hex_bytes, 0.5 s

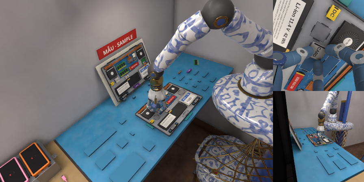R 30 725 649, 0 100 0, -74 0 67, 22, tips 0 -18 146, 18 10 147, -16 9 147. Base. Camera 775, -8 67 74, 99 12 0

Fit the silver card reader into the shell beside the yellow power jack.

9287AD87C800800800F2E800800800800800800800800800800800800
